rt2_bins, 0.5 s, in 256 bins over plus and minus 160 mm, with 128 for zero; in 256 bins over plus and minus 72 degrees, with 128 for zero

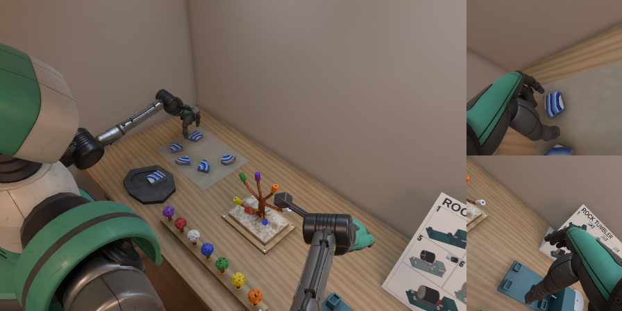R 418 -396 1042, 0 0 -100, 100 0 0, 96, tips 15 -12 123, 21 106 124, 4 106 125, -13 107 122, -28 104 102. L 659 368 838, 0 1 -100, -95 -30 -1, 47, tips 15 -4 124, 15 -89 126, 6 -44 74, -10 -40 65, -22 -39 59. Base. Camera -23 -545 1678, 53 53 -66, 70 -71 -1

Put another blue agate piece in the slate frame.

0 128 128 128 128 128 128 0 128 128 128 128 128 128 128 128 128 128 128 128 128 128 128 138 131 118 128 128 120 130 128 128 128 128 128 128 128 128 128 128 128 128 128 128 128 128 128 128
